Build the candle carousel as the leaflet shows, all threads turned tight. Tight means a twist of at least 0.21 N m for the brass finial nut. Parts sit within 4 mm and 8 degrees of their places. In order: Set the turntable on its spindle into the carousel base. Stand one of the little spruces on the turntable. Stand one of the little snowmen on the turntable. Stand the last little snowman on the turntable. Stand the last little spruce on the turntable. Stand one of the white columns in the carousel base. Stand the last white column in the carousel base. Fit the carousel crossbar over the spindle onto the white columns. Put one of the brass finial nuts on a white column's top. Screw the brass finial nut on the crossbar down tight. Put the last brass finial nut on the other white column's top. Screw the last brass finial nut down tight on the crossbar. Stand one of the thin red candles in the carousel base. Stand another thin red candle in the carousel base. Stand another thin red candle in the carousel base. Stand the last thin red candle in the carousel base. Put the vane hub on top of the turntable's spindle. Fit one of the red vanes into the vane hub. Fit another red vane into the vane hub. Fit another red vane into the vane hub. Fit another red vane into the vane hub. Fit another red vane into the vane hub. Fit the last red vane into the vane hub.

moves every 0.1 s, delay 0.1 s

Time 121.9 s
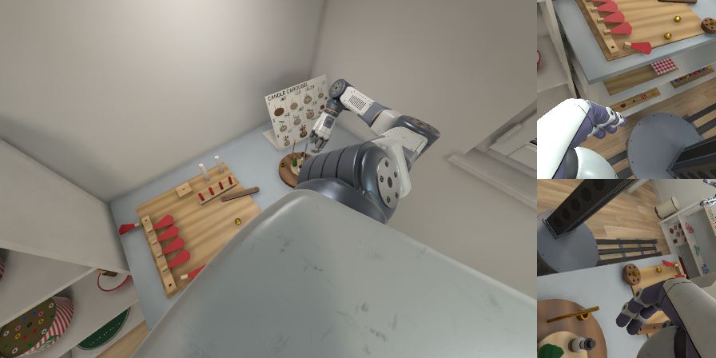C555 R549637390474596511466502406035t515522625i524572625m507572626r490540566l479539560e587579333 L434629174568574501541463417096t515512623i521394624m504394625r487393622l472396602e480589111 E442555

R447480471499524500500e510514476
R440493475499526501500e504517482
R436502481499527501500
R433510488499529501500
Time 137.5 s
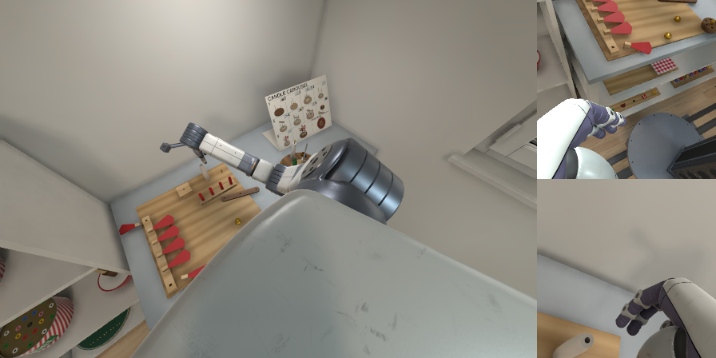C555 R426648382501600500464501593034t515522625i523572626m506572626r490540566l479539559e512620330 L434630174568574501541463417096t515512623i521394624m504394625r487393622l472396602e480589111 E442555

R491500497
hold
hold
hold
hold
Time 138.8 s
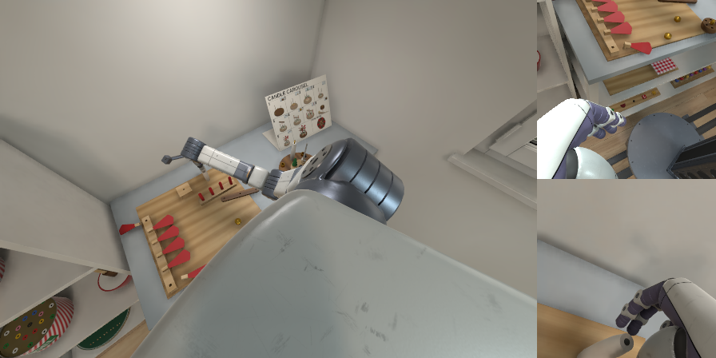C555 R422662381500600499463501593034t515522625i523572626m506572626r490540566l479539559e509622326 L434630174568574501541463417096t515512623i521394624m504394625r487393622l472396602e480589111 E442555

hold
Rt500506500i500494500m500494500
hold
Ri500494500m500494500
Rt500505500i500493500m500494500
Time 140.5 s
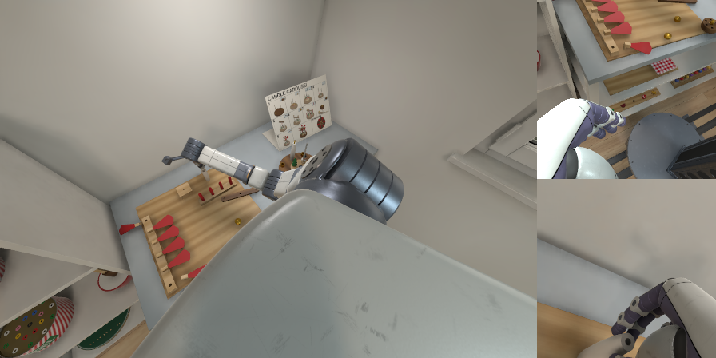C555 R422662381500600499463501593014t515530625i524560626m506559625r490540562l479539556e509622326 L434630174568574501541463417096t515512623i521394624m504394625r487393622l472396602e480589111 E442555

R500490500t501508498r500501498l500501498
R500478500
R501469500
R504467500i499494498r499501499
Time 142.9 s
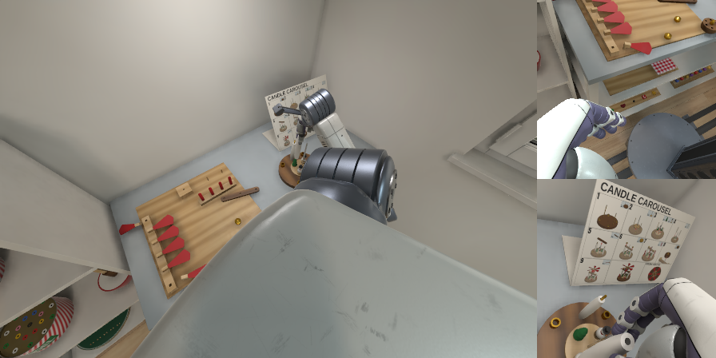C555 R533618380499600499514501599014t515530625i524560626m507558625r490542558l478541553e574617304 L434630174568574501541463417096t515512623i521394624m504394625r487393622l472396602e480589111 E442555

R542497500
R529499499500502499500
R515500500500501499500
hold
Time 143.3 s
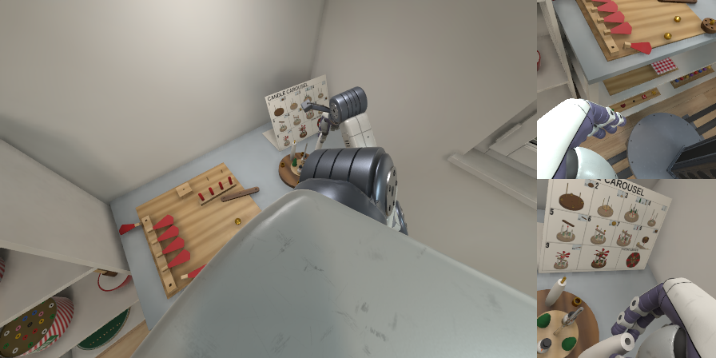C555 R551617380499600499518501598014t515530625i524560626m507558625r490542558l478541553e578616297 L434630174568574501541463417096t515512623i521394624m504394625r487393622l472396602e480589111 E442555

Rt503509498m500499499l500501499
hold
hold
R500504499501500500500
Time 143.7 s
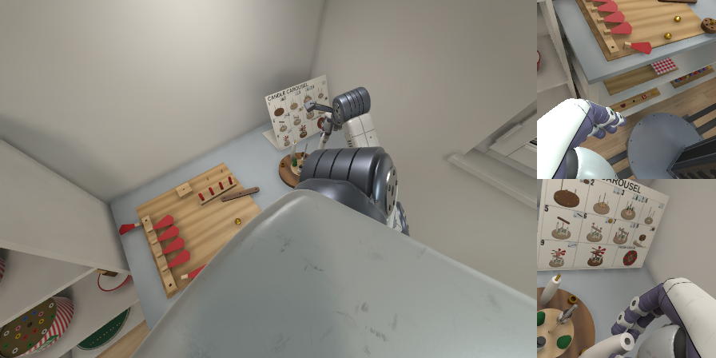C555 R553617380499600499519501598014t516530625i524560626m507558625r490542557l478541552e578616296 L434630174568574501541463417096t515512623i521394624m504394625r487393622l472396602e480589111 E442555

R501509499502500501500
R501511499
R500509500
R500509500
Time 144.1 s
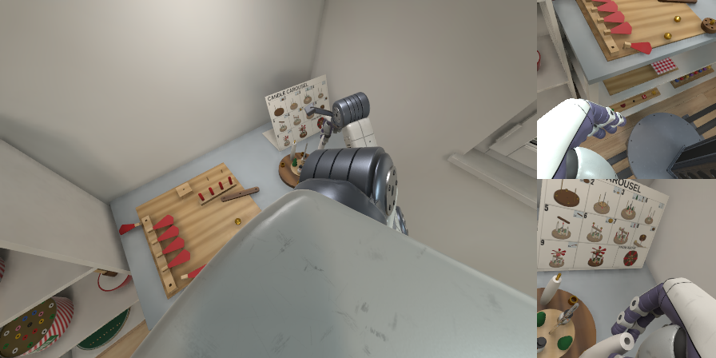C555 R553619380499600501519500598014t516530625i524560626m507558625r490542557l478542552e577617293 L434630174568574501541463417096t515512623i521394624m504394625r487393622l472396602e480589111 E442555

R500509500
R500509500
R500507500
hold
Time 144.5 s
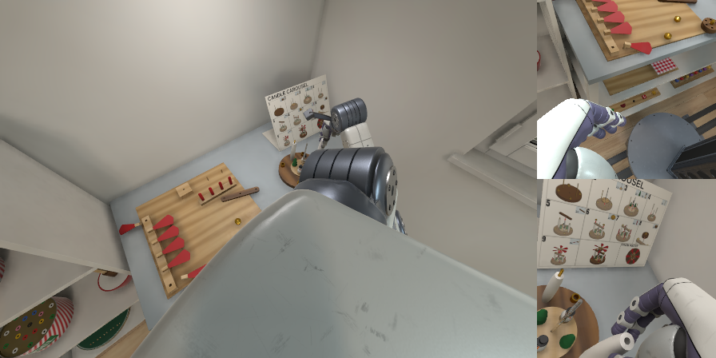C555 R553623380499600501519500598014t516530625i524560626m507558625r490542557l478542552e576618291 L434630174568574501541463417096t515512623i521394624m504394625r487393622l472396602e480589111 E442555

hold
hold
R501505500500500501500
R501509500500500502500
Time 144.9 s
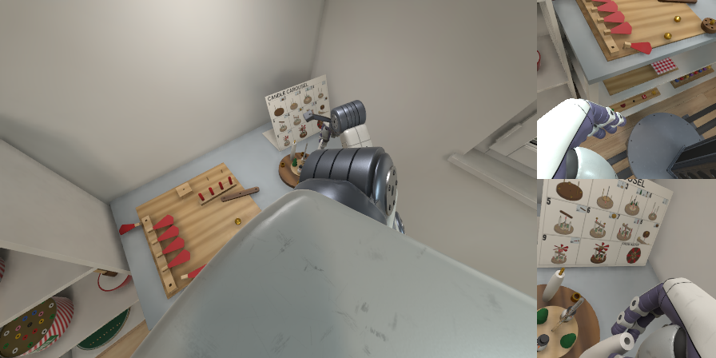C555 R553625380498600501519500598014t516530625i524560626m507558625r490542557l478542552e576619290 L434630174568574501541463417096t515512623i521394624m504394625r487393622l472396602e480589111 E442555

R500508500
hold
R500500500
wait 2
R500510500
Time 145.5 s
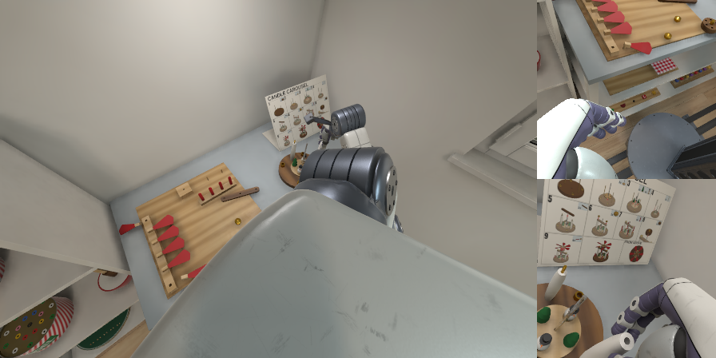C555 R553627380497600501519500598014t516530625i524560626m507558625r490542557l478542552e575619288 L434630174568574501541463417096t515512623i521394624m504394625r487393622l472396602e480589111 E442555

R500522500t501509498m500499500
R500530500e495504485
R500532500500500501500
R500533500
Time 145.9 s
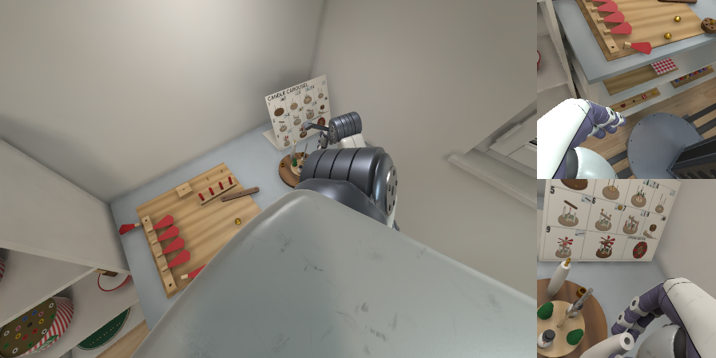C555 R553634380497600501519500598014t515530625i524560626m507559625r490542557l478542552e574621284 L434630174568574501541463417096t515512623i521394624m504394625r487393622l472396602e480589111 E442555

R500534500
R500534500
R500533500
R500529500
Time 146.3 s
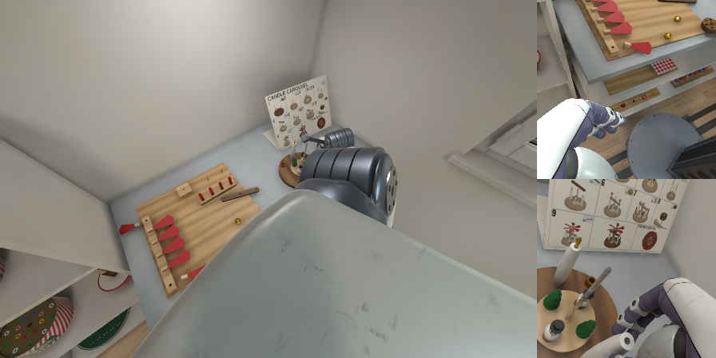C555 R553648380496600500519501598014t515530625i524560626m507559625r490542557l478542552e570623279 L434630174568574501541463417096t515512623i521394624m504394625r487393622l472396602e480589111 E442555

R500525500
R500515500
hold
hold
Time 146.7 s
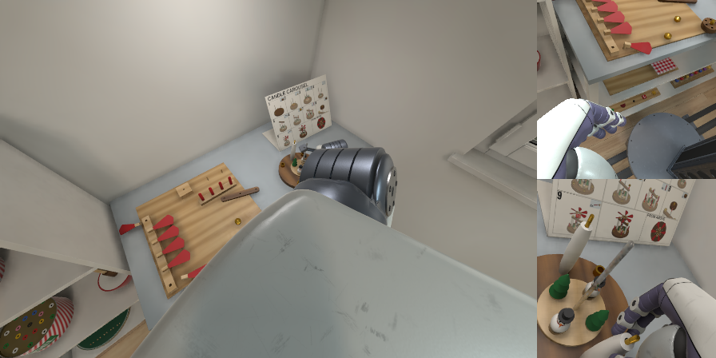C555 R553658380496600500519500598014t515530625i524560626m507559625r490542557l478542552e567624276 L434630174568574501541463417096t515512623i521394624m504394625r487393622l472396602e480589111 E442555

hold
Rt501504499i499496499m500499500
Rt500499500i500499500m500499500
Rt500498500i500502500m500502500
Rt500496500i500504500m500505500
Rt500491499i500513499m500513499r500500502l500500501
Rt500493500i499510499m500511500l501498503
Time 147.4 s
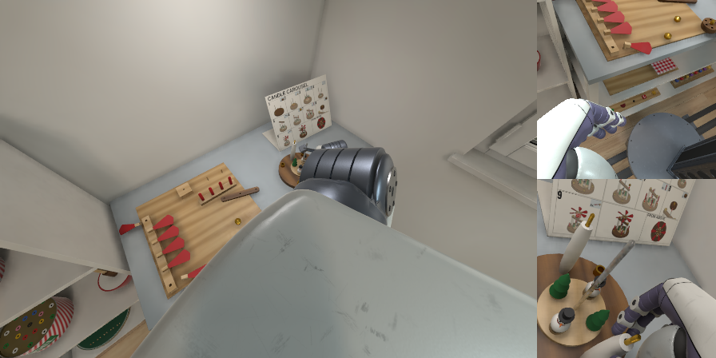C555 R553658380496600501519500598018t515527625i524562626m507560625r490542557l478542552e567625276 L434630174568574501541463417096t515512623i521394624m504394625r487393622l472396602e480589111 E442555

Rt500497500i499506499m500507500r500498506l500499503
Rt500501500l501498505
R500494500r500500504
R500483500r500500502l501499504
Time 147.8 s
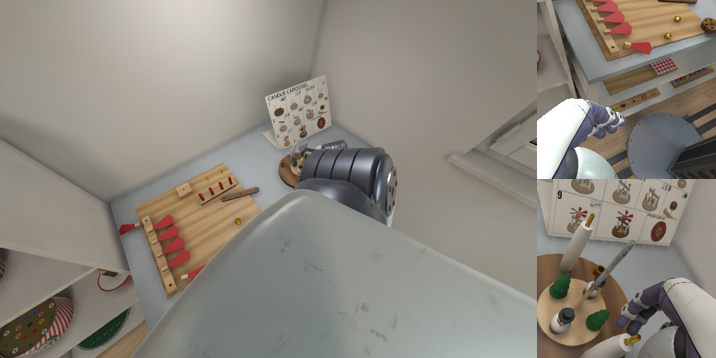C555 R553658380496600501519500598034t515522625i523571625m507571625r490540562l478540555e567624276 L434630174568574501541463417096t515512623i521394624m504394625r487393622l472396602e480589111 E442555

R499473500t500495500i500505500m500506500r500500502
R498467499
R490471497500498500500r500500502
R477481494499497500500
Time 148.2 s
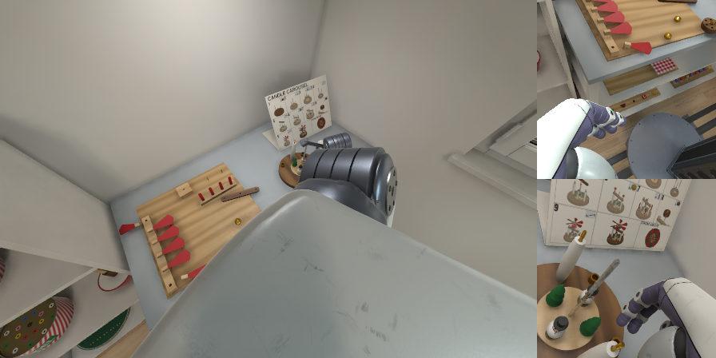C555 R553648380496600501519500598040t515519624i523575625m507575625r490540565l479539559e570623278 L434630174568574501541463417096t515512623i521394624m504394625r487393622l472396602e480589111 E442555

R461495492499495500500e498502505
R448508489500493500500e502499504
R441519486500490499500e497502501
R438524485500489499500e495503503
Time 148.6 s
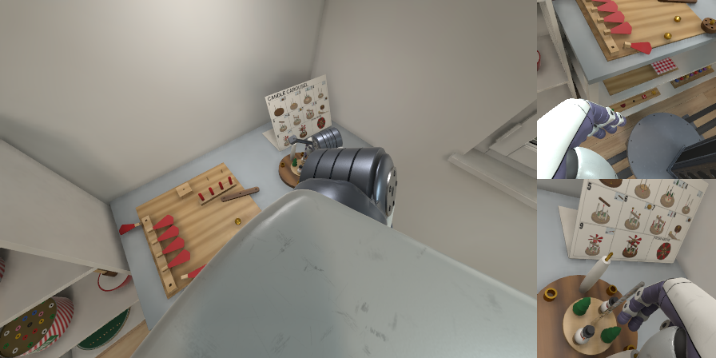C555 R538645377496600500512500599043t514518624i523576625m507577625r490541566l479539559e570623281 L434630174568574501541463417096t515512623i521394624m504394625r487393622l472396602e480589111 E442555

R438527485500488499500e495503508
R439529485500487499500e491505509
R439528486500486500500
R438528486500486500500
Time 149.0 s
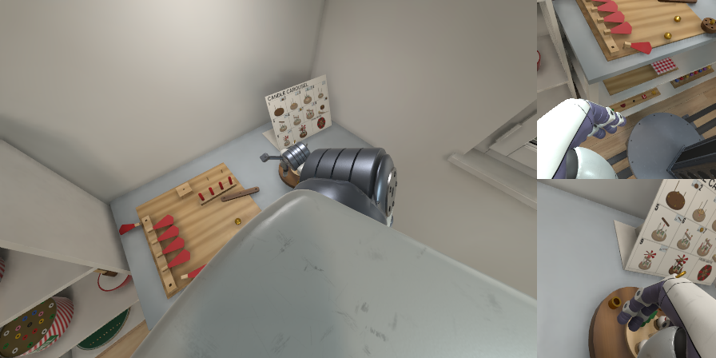C555 R513656370499600500495500600043t515518624i523576625m507577625r490541566l479539559e567625283 L434630174568574501541463417096t515512623i521394624m504394625r487393622l472396602e480589111 E442555

R438527485500487500500
R438525485500488499500
R439522485500490500500e474509515
R442518486500492500500e476507519
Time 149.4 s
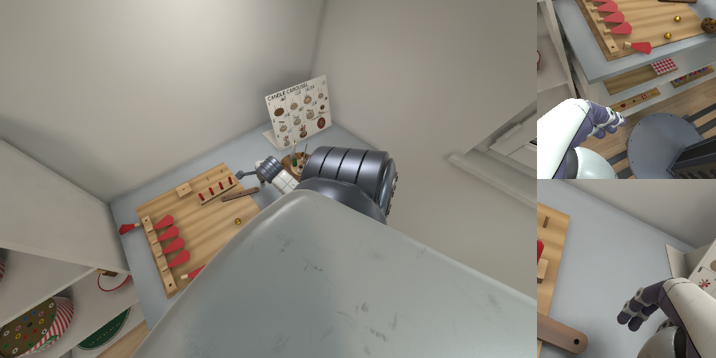C555 R488667364500600499477500597043t515518624i523576625m507577625r490541566l479539559e555630286 L434630174568574501541463417096t515512623i521394624m504394625r487393622l472396602e480589111 E442555

R453513489501494500500e477506514
R464507492500496500500
R479502494500498500500
R491500497
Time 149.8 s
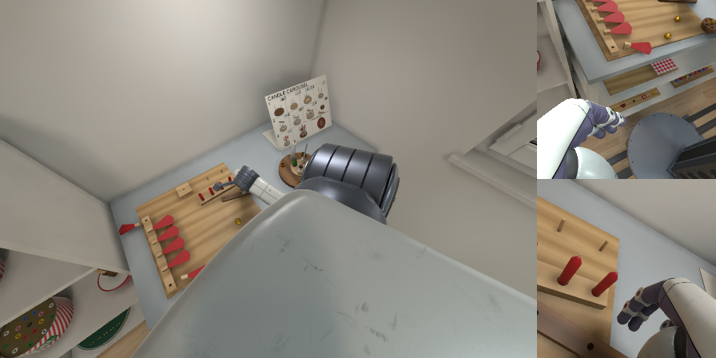C555 R466673359500600500468500595043t515518624i523576625m507577625r490541566l479539559e544633292 L434630174568574501541463417096t515512623i521394624m504394625r487393622l472396602e480589111 E442555

hold
hold
hold
R501509500
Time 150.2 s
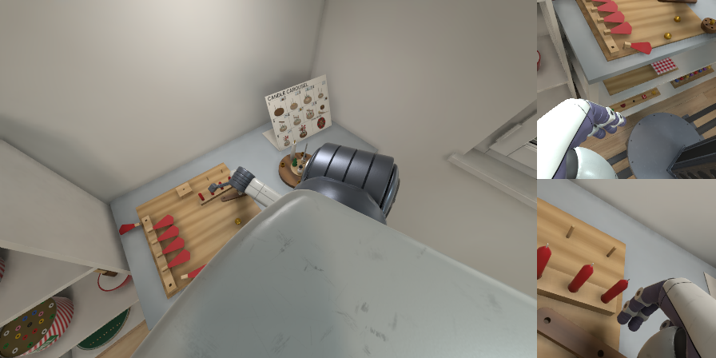C555 R465673359500600500467500595043t515518624i523576625m507577625r490541566l479539559e543634291 L434630174568574501541463417096t515512623i521394624m504394625r487393622l472396602e480589111 E442555

R502518500e506498503
R502524500e506498504
R501524501e503499502
R500521500e501500501
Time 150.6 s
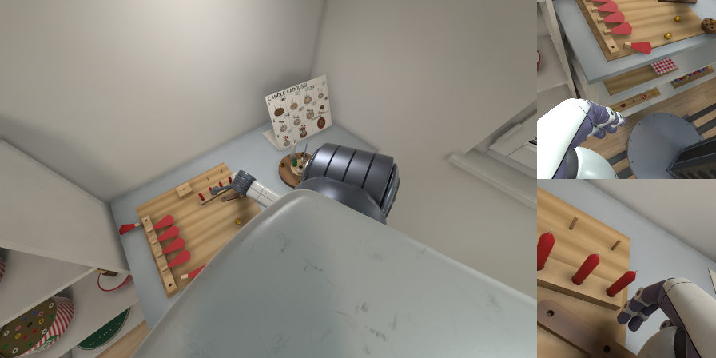C555 R466679359500600500467500594043t515518624i523576625m507577625r490541566l479539559e545633292 L434630174568574501541463417096t515512623i521394624m504394625r487393622l472396602e480589112 E442555

R500515499e502499504
R500508500e503499504
hold
hold
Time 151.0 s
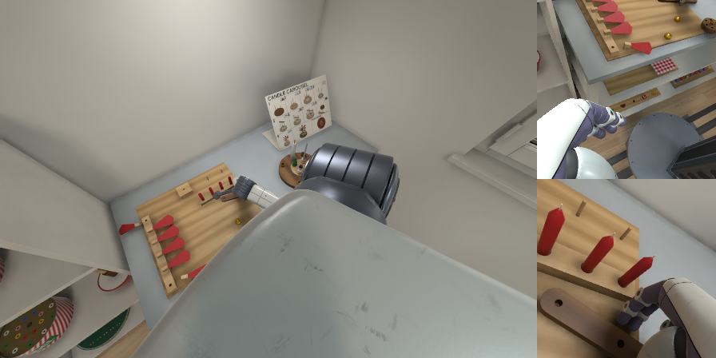C555 R466685359500600500467500595043t515518624i523576625m507577625r490541566l479539559e546633293 L434630174568574501541463417096t515512623i521394624m504394625r487393622l472396602e480589111 E442555

Rt500507500i500495500m500495500
hold
Ri500495500m500495500
Rt500505500i500495500m500495500
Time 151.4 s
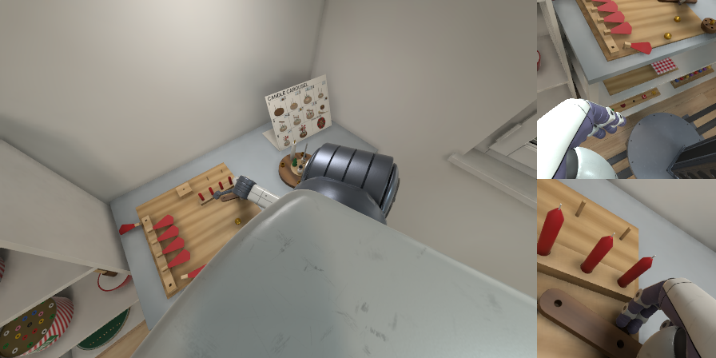C555 R466685359500600500467500595035t515522625i523572625m507572625r490541566l479539559e546633294 L434630174568574501541463417096t515512623i521394624m504394625r487393622l472396602e480589111 E442555

R500501500t500505500i500495500m500495500
Rt500505500i500495500m500495500
Rt500506500i500495500m500495500
Rt500506500i500495500m500495500
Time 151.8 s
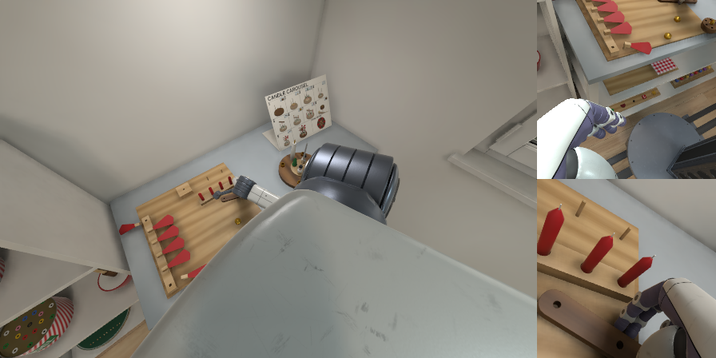C555 R466685359500600500467500595026t515525625i523566626m507567625r490541566l479539559e546633294 L434630174568574501541463417096t515512623i521394624m504394625r487393622l472396602e480589112 E442555

Rt501503499i500499500m500499500
Rt501508498i500498499m499498499r500500499
Rt501512497i499496498m499497498r500500497l500500497
Rt501511497l501500497
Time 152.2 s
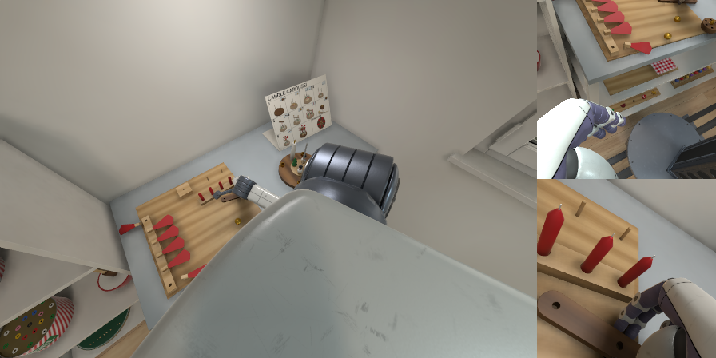C555 R466685359500600500467500595024t515526625i524565625m506566625r490541565l479539559e546633294 L434630174568574501541463417096t515512623i521394624m504394625r487393622l472396602e480589111 E442555

Rt501511498i499495499m500496499r500500497
Rr500500497l501501497
hold
Rr500500497
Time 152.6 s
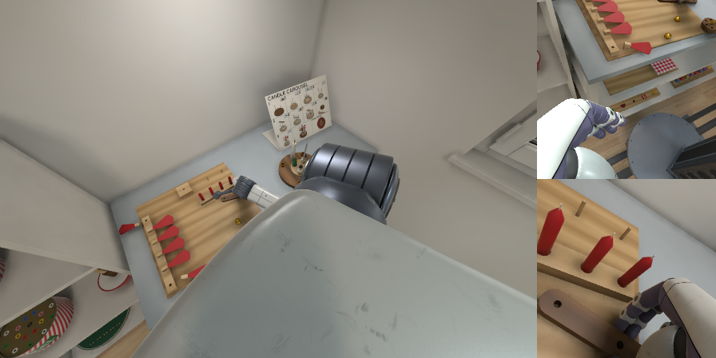C555 R466685359500600500467500595024t515527625i523566626m506566625r490540562l479540555e546633294 L434630174568574501541463417096t515512623i521394624m504394625r487393622l472396602e480589112 E442555

Rm500495498r500500497l500500498
hold
R500495500r500501497l500500498
R500486500
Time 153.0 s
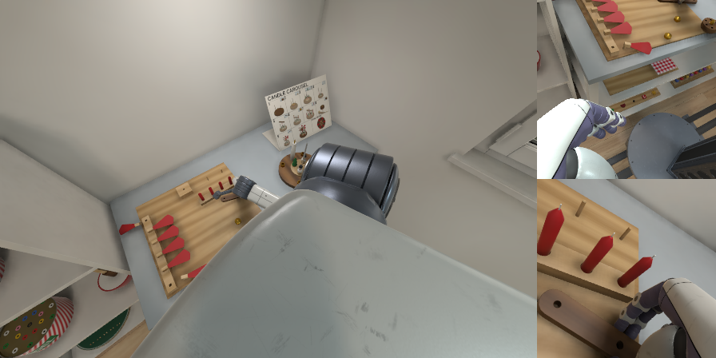C555 R466685359500600500467500595024t515527625i523565626m506565625r490541559l479540553e546633293 L434630174568574501541463417096t515512623i521394624m504394625r487393622l472396602e480589111 E442555

R502475502500501500500
R507468504500504500500r500501499l500501499
R517464508500508500500
R529461514500513500500
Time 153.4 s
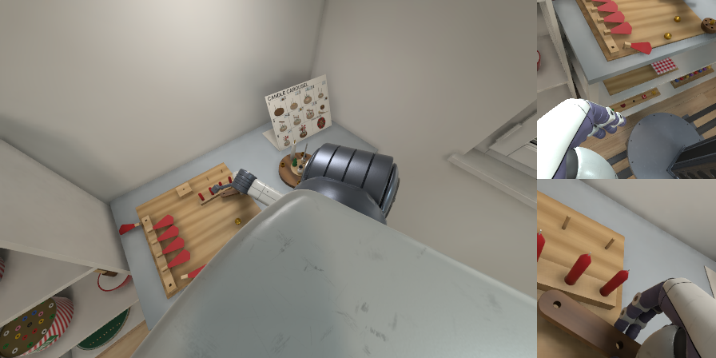C555 R469673360500600500473500596024t515527625i523565626m506565625r490542557l479541551e547632294 L434630174568574501541463417096t515512623i521394624m504394625r487393622l472396602e480589111 E442555

R539460519500518500500r499501499l500501499
R544461522500522500500e505497503
R546463522500525500500e501498506
R549464524500529499500
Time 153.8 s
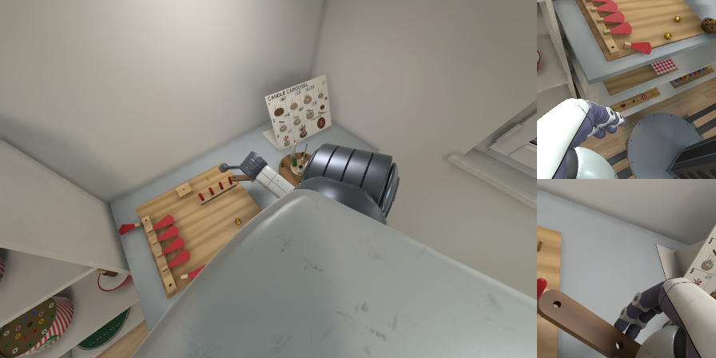C555 R486657369499600500502500600024t515527625i523565626m506565625r490543556l478542551e549632295 L434630174568574501541463417096t515512623i521394624m504394625r487393622l472396602e480589111 E442555

R549466524500530499500
R550468525500531499500
R550470525500531500500
R552471526500531500500e491496525
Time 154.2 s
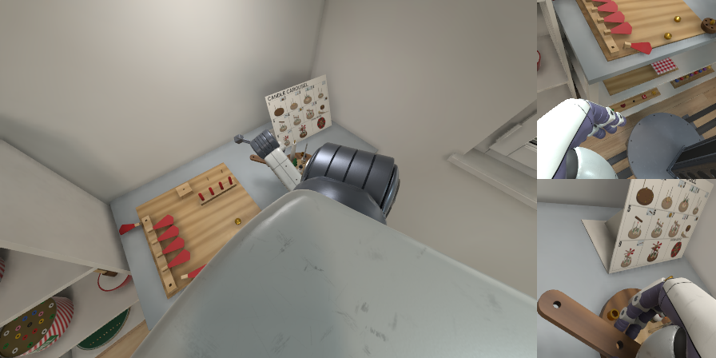C555 R507643379499600500544500590024t515527625i523565626m506565625r490543556l478542551e545632300 L434630174568574501541463417096t515512623i521394624m504394625r487393622l472396602e480589111 E442555

R552473526500529499500e496493529
R554475527500527499500
R552479526500523499500
R549484524499518499500
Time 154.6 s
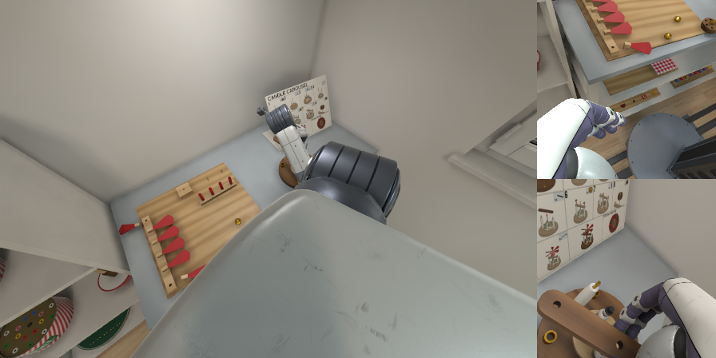C555 R526634388499600500572500570024t515527625i523565626m506565625r490543556l478542551e544630308 L434630174568574501541463417096t515512623i521394624m504394625r487393622l472396602e480589111 E442555

R541489520500513499500
R531494515500508499500
R518498509500504499500t500510498
R507499504
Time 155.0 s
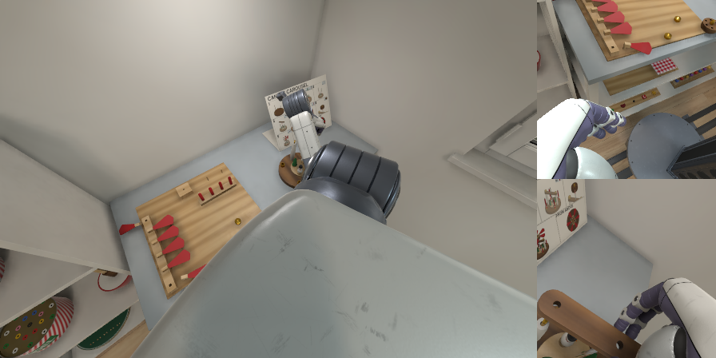C555 R541630395500600499582500557024t515527625i523565626m506565625r490543556l478542551e545626316 L434630174568574501541463417096t515512623i521394624m504394625r487393622l472396602e480589111 E442555

hold
R499500500501500500500
hold
hold
